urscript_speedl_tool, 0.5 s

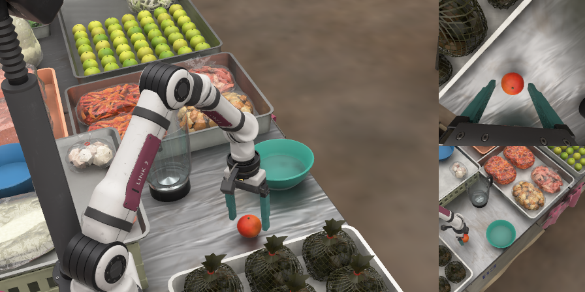R -26 954 1084, 0 100 0, -86 0 51, 72. Camera 1000, -5 57 82, 100 10 0

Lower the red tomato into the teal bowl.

speedl(in_tool([0.001, -0.001, 0.045, 0.00, 0.00, 0.00]), a=5)
rq_move(34)
